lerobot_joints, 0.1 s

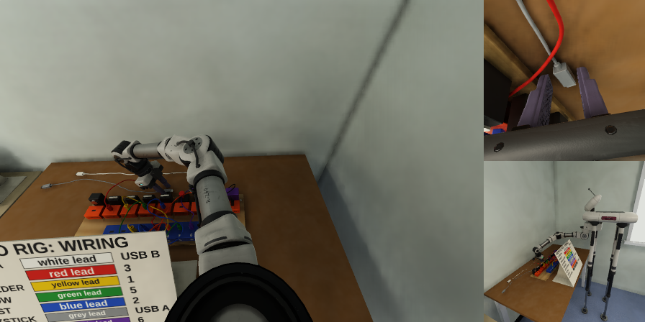R joints -8 88 -112 62 -85 92 -10, 728 309 822, -7 -37 -93, 99 -17 -1, 30. Torso joints 690. Base. Camera 250 -3 1482, 69 -3 -72, -4 -100 0
{"j1.pos": -8.4, "j2.pos": 88.4, "j3.pos": -111.8, "j4.pos": 62.1, "j5.pos": -84.6, "j6.pos": 91.7, "j7.pos": -10.4, "grip.pos": 27, "t1.pos": 689.9, "forward.pos": 0.0, "left.pos": 0.0, "turn_left.pos": 0.0}

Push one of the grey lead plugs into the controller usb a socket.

{"j1.pos": -10.5, "j2.pos": 87.5, "j3.pos": -112.9, "j4.pos": 59.1, "j5.pos": -84.8, "j6.pos": 93.2, "j7.pos": -11.1, "grip.pos": 27, "t1.pos": 689.9, "forward.pos": -0.1, "left.pos": -0.1, "turn_left.pos": 0.0}
